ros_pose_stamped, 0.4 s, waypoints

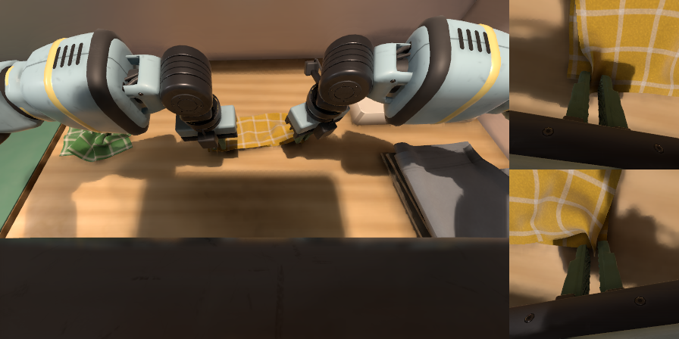R 500 -117 833, 20 8 -98, 42 -91 1, 11. L 480 88 829, 19 -3 -98, 6 -100 5, 11. Base. Head 0 62. Camera 201 0 1219, 47 0 -88, 0 -100 0
right_pose: {position: {x: 0.5004, y: -0.1170, z: 0.8327}, orientation: {x: -0.971, y: -0.214, z: -0.106, w: 0.017}}
right_gripper: {position: 0.0113}
left_pose: {position: {x: 0.4797, y: 0.0884, z: 0.8289}, orientation: {x: 0.995, y: 0.032, z: 0.097, w: 0.021}}
left_gripper: {position: 0.0113}
base: {forward: 0.0000, left: 0.0000, turn_left: 0.000}
head: {pan: 0.000, tilt: 1.080}

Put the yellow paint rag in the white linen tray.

right_pose: {position: {x: 0.5003, y: -0.1168, z: 0.8334}, orientation: {x: -0.971, y: -0.215, z: -0.106, w: 0.017}}
right_gripper: {position: 0.0223}
left_pose: {position: {x: 0.4797, y: 0.0882, z: 0.8289}, orientation: {x: 0.995, y: 0.032, z: 0.097, w: 0.021}}
left_gripper: {position: 0.0223}
base: {forward: 0.0000, left: 0.0001, turn_left: 0.000}
